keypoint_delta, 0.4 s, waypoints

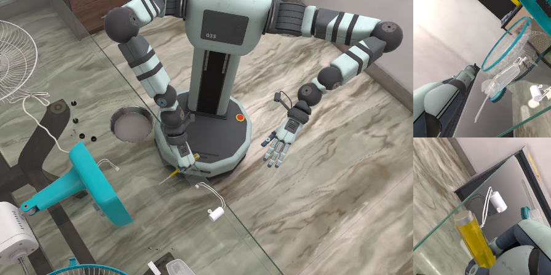R 38 1098 524, -13 99 -10, 57 -1 -82, 0, tips 13 36 103, 14 43 104, 5 39 52, -9 36 47. L 308 962 529, -19 92 -34, 46 39 80, 24, tips 47 -87 62, 23 -122 80, 4 -126 89, -15 -121 82. Camera 1133, 9 86 51, 99 -11 0

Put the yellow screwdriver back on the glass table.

R500515500501501500501501500t503524488i505480489m500499501r500500500 L500500501t500500501i500500500m500497496r500500500
